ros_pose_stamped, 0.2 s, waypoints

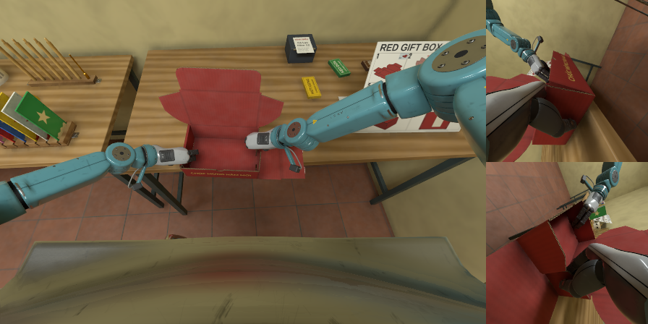R 483 -54 44, 44 -4 -90, 11 99 1, 0, tips 12 41 123, 19 53 125, 5 53 125. L 453 184 26, 53 -15 -84, -1 98 -18, 4, tips 13 -37 124, 21 -55 123, 4 -57 125. Base. Head -1 62. Camera 110 -1 633, 47 0 -88, -1 -100 0
right_pose: {position: {x: 0.4829, y: -0.0538, z: 0.0441}, orientation: {x: 0.054, y: 0.972, z: -0.009, w: 0.228}}
right_gripper: {position: 0.0000}
right_thumb: {thumb_x: 0.0122, thumb_y: 0.0411, thumb_z: 0.1228}
right_index: {index_x: 0.0186, index_y: 0.0529, index_z: 0.1253}
right_middle: {middle_x: 0.0048, middle_y: 0.0528, middle_z: 0.1246}
left_pose: {position: {x: 0.4535, y: 0.1843, z: 0.0265}, orientation: {x: -0.032, y: 0.958, z: -0.087, w: 0.272}}
left_gripper: {position: 0.0042}
left_thumb: {thumb_x: 0.0133, thumb_y: -0.0367, thumb_z: 0.1237}
left_index: {index_x: 0.0207, index_y: -0.0547, index_z: 0.1227}
left_middle: {middle_x: 0.0044, middle_y: -0.0573, middle_z: 0.1247}
base: {forward: 0.0000, left: 0.0000, turn_left: 0.000}
head: {pan: -0.011, tilt: 1.087}

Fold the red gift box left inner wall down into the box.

right_pose: {position: {x: 0.4853, y: -0.0558, z: 0.0423}, orientation: {x: 0.054, y: 0.973, z: -0.011, w: 0.224}}
right_thumb: {thumb_x: 0.0205, thumb_y: 0.0697, thumb_z: 0.1087}
right_index: {index_x: 0.0195, index_y: 0.0359, index_z: 0.1173}
right_middle: {middle_x: 0.0050, middle_y: 0.0375, middle_z: 0.1154}
left_pose: {position: {x: 0.4526, y: 0.1808, z: 0.0179}, orientation: {x: -0.025, y: 0.956, z: -0.097, w: 0.275}}
left_gripper: {position: 0.0000}
left_thumb: {thumb_x: 0.0185, thumb_y: -0.0664, thumb_z: 0.1102}
left_index: {index_x: 0.0199, index_y: -0.0451, index_z: 0.1180}
left_middle: {middle_x: 0.0045, middle_y: -0.0496, middle_z: 0.1206}
base: {forward: 0.0001, left: 0.0000, turn_left: 0.000}
head: {pan: -0.008, tilt: 1.086}
